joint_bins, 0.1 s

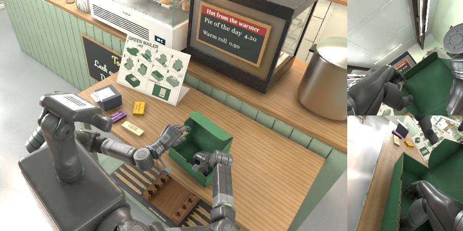R joints 57 23 -61 75 74 -60 -32, 535 -39 817, 1 0 -100, 34 94 1, 59, tips 15 9 124, 21 82 125, 4 83 125, -13 84 122, -27 86 109. L joints 37 26 -67 117 -51 -73 78, 516 53 996, 88 1 -47, -47 0 -88, 21, tips 15 -21 124, 15 -72 125, 6 -43 74, -10 -40 66, -21 -39 60. Torso joints 298. Base. Camera -113 -475 1896, 52 50 -70, 73 -69 5

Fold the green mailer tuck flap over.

128 128 128 128 128 128 128 154 128 128 128 128 128 128 128 128 128 128 128 128 128 128 128 128 128 128 128 128 128 128 58 128 128 128 128 128 128 128 128 128 128 128 128 128 128 128 128 128 128 128
